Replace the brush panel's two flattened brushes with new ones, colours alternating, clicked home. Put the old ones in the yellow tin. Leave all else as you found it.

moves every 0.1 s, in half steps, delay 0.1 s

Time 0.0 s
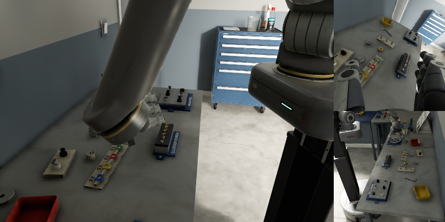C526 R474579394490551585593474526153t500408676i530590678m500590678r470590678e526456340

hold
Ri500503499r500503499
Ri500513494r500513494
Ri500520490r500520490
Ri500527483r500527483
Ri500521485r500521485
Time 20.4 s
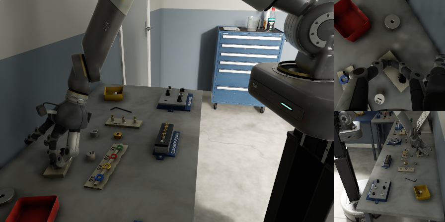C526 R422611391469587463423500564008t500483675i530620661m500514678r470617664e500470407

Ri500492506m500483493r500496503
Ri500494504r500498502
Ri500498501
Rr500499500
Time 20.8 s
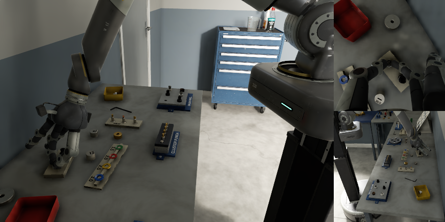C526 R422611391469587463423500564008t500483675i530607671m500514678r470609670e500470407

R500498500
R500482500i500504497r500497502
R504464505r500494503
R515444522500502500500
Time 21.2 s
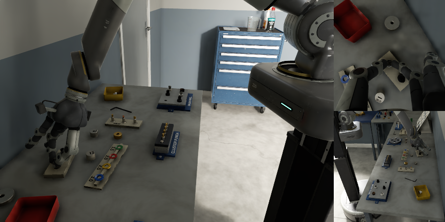C526 R422608391469587463423500564008t500483675i530603674m500514678r470607671e501469407

R528432541
R540434559500502500500r500495502
R547444572500502500500
R552464579500502500500r500495502
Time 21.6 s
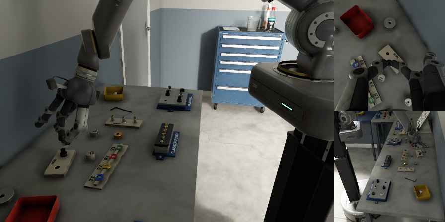C526 R429594402468587464424499565008t500483675i530602674m500514678r470599674e509457409

R555482583500502500500
R558492585500504500500
R558498585
R559500588499502497500
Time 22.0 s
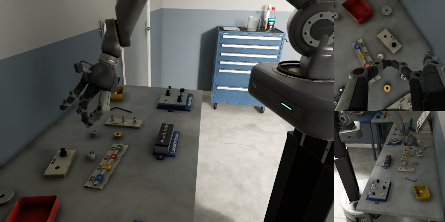C526 R441590420466587465426498567008t500483675i530602674m500514678r470596676e518451418

R557500587501504498500
R557500587500504500500
R560500586500504500500
R559502588
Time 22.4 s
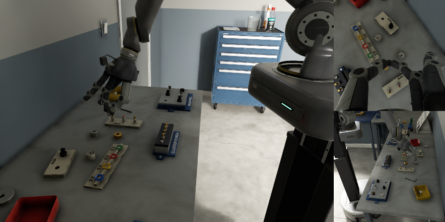C526 R454590440465587466428498569008t500483675i530602674m500514678r470596676e524449428

R557502587500504500500
R557500587
R557498587502504501500
R560500586
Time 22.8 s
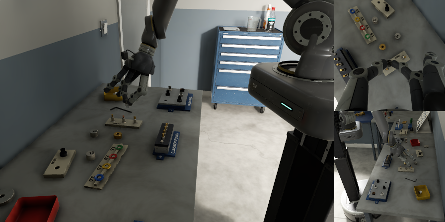C526 R467590459464587467430498571008t500483675i530602674m500514678r470596676e530450437

R558500585500504500500
R557502587
R559504588501504498500
R557510587e515522538
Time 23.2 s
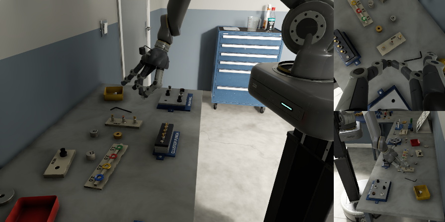C526 R480590479463587468431498573008t500483675i530602674m500514678r470596676e536452446

R556516584502502501500e515530543
R551524577502502501500
R546528569502504501500
R533522548
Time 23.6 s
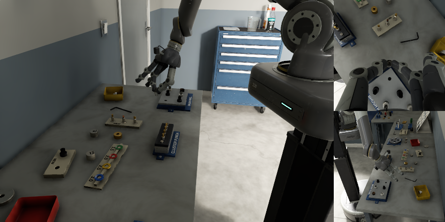C526 R492594497462587470433497574008t500483675i530602674m500514678r470596676e540459455

R519514527
R508506511
R503502504
hold
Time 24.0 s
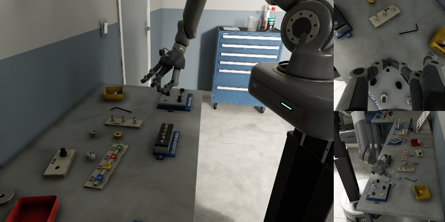C526 R496597503462587470433496575008t500483675i530602674m500514678r470596676e542463460

hold
R500500500
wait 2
R513508510
R525516521
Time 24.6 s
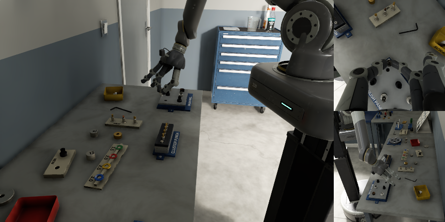C526 R497597503462587470434496575008t500483675i530602674m500514678r470596676e542463460

R527522522
R518526517
R510526508
R502520501500500500500
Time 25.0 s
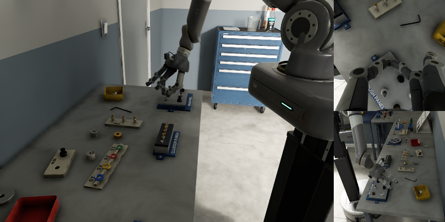C526 R502603507462587470434497575008t500483675i530602674m500514678r470596676e544467464

R500516500
R500514500
hold
hold
